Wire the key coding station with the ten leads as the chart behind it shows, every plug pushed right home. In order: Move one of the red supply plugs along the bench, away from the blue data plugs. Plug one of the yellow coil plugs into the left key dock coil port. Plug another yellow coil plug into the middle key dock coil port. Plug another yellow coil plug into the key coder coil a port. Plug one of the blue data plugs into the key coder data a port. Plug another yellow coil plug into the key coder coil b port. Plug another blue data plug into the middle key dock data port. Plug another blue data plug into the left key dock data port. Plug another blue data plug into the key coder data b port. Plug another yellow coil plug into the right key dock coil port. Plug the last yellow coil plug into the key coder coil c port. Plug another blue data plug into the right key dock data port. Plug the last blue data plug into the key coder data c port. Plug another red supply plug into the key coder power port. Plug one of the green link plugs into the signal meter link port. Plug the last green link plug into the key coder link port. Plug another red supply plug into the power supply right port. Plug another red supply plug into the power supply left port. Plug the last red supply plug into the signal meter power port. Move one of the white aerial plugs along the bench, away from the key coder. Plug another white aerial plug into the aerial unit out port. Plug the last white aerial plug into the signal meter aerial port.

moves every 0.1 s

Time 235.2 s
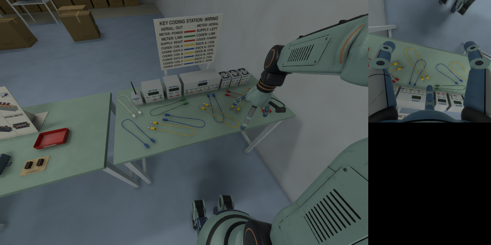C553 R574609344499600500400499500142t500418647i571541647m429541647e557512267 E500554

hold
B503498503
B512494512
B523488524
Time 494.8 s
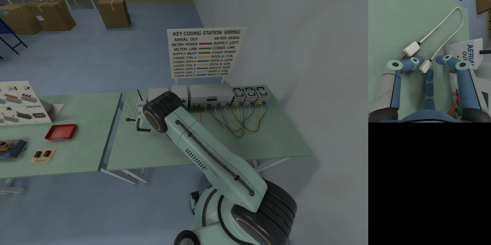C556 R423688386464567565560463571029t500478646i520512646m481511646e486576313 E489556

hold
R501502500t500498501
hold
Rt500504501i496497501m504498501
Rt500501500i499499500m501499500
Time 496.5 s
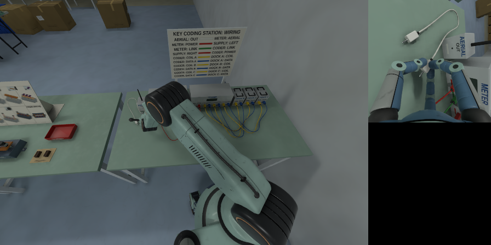C556 R433681382460566563556463574008t500485645i505503641m488509645e490567313 E489556

R550482478499492500500t500510495i497498498m510485492
R552487477500492500500t500512494i495497497m512484490
R552490476500491500500t500513493m513484489
R552491477500491500500m513484489
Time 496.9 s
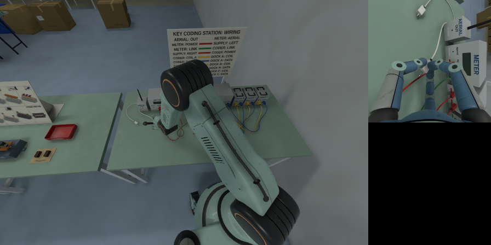C556 R455675371452566558546463581006t500485645i503502640m488508645e503552315 E489556

R553493477500491500500i498499499m513484489
R553495477499490500500
R553497477499489500500
R554498477500489500500m512482489
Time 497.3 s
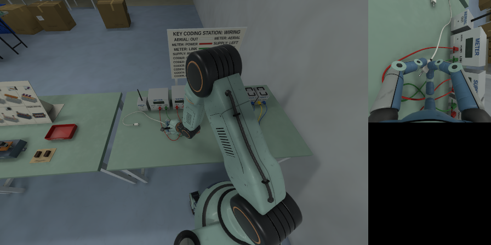C556 R478672360444566549533463587006t500485645i503502640m488508645e518545319 E489556

R553499477500489500500
R554500476500489499500
R554502477500489499500i499500500
R553504477500489500500
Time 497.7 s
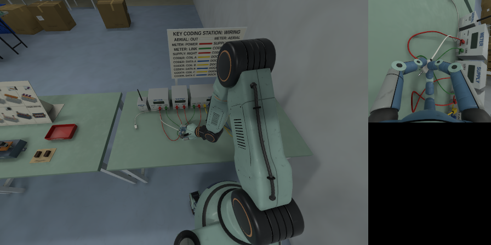C556 R500672349437567540518463591006t500485645i503502640m487508645e537543324 E489556

R554505477500490500500
R554506477500490500500i500501501
R554507476500490500500
R554509476499490500500
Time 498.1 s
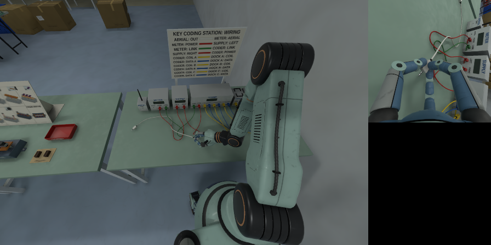C556 R523675338431566531505463593007t500485645i503503641m487508645e561546327 E489556

R553511477499491499500
R553513477500491499500t499514493i501499500m513482489
R552517478500491499500
R548521479500491499500
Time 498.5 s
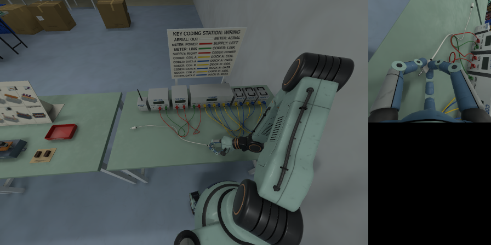C556 R545680328428566522493463592007t500485645i504502641m487508645e586551323 E489556

R535523485500494499500i494497495m513484489
R520521492
R508513497499499499500t499512494i501501501m511485491
R503505499t499510495i506504504m509488493
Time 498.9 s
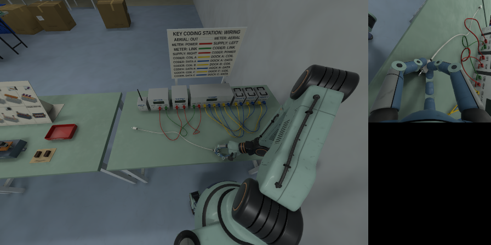C556 R552687324427566518489463592006t500485645i502501639m487508645e597559322 E489556

Rt499510495
Rt499508496i503501501m508491495
Rt500506497i502501501m506493496
hold
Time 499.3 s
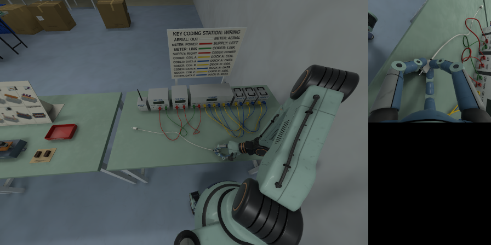C556 R552687324428567518489463592010t500485645i507504642m487508645e597559322 E489556

Rt500503498m503496498
Rt500501500i499500500m500499500
Rt500498500i501501500m498501500
Rt500496500i503502500m497501500
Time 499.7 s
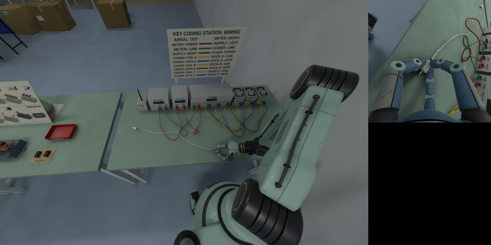C556 R552687324428567518489463592013t500483646i508505643m485510646e597559322 E489556

Ri504502500m497501500
Rm498501500
Rt500498500
hold
R500499500
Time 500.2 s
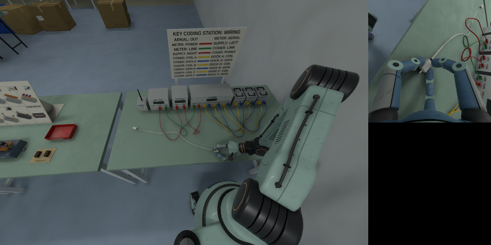C556 R552687324428567518489463592019t500480645i511507643m483510646e597559322 E489556

hold
R497492501t500499501i503502501m499500500
R492481503t500499501i506503502
R480473506t500498501i507504503m498501501
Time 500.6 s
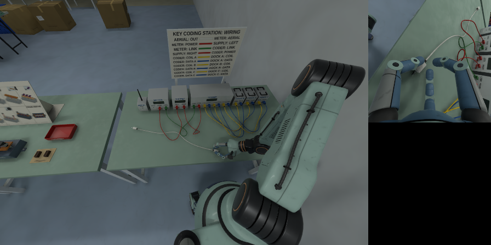C556 R550682325428567518489463592024t500479646i515509644m482511646e594555321 E489556

R464472510
R452474514i504502502
R447480516
R445485516
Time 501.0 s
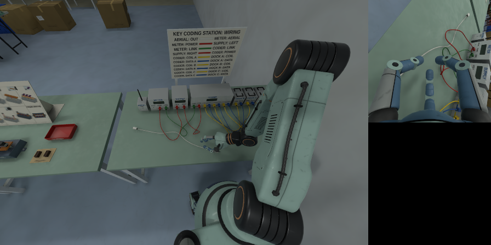C556 R529672331428567518489464592029t500477646i519511646m481511647e574543322 E489556

R445489516
R443491516501500501500
R443492516m499500500
R444494517
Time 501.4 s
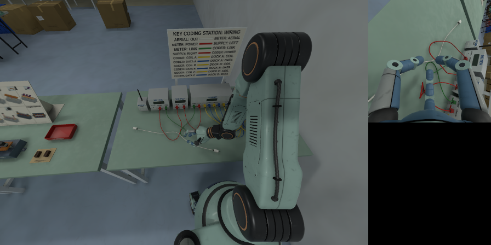C556 R505668338428567518488463592029t500477646i520511646m480511647e551539323 E489556

R444496517
R443497517500499501500
R443498517
R444499517
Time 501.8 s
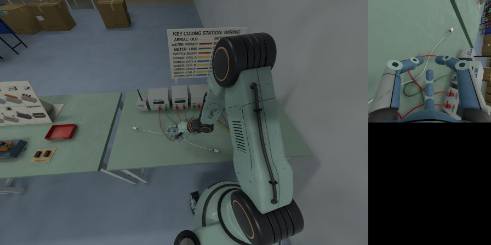C556 R480667346428567517487464592029t500477646i520511646m480511647e533539320 E489556

R444500516
R443502517
R443504517
R443504517
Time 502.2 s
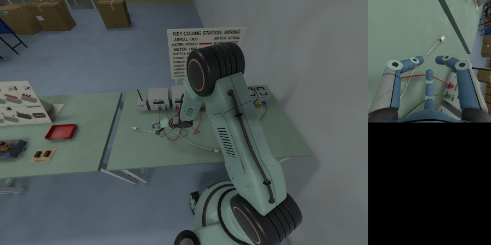C556 R455668353428567516487464592029t500477646i520511646m480511647e518543318 E489556

R444505517501500500500
R444507517
R444509517
R446514517
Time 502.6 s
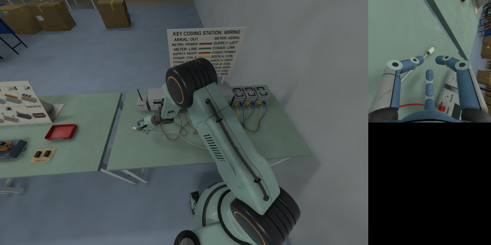C556 R430671360428567516487463592029t500477646i520511646m480511647e505552317 E489556

R448520517
R459524514
R475525509
R489519504
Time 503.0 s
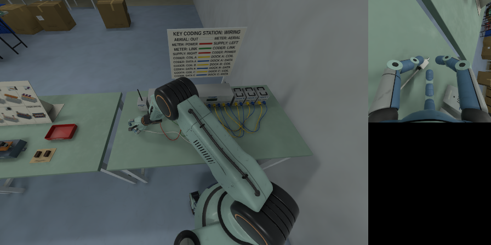C556 R415681364428567516487464592029t500477646i520511646m480511647e496566318 E489556

R498509502
hold
hold
hold
hold
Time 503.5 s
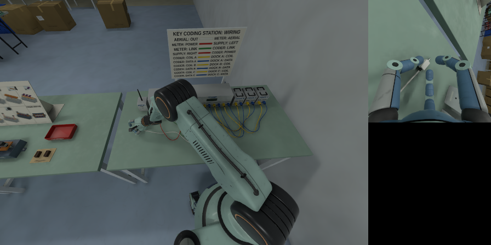C556 R415682365427567517487463592029t500477646i520511646m480511647e495569319 E489556

hold
R500501501
hold
R500500501
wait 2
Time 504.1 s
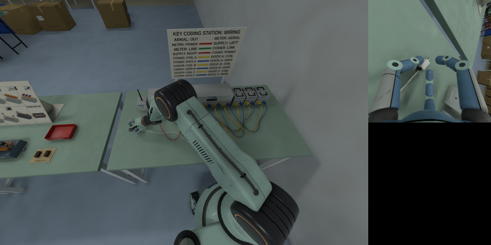C556 R415682365427567517487463592029t500477646i520511646m480511647e495569319 E489556

R498501504
R497504506
R498508504
R499511502
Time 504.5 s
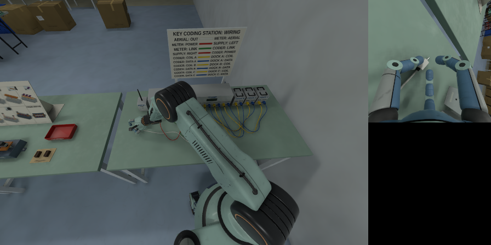C556 R414684367427567517487463592029t500477646i520511646m480511647e495571320 E489556

R500512500
R500510500
R500506500
hold
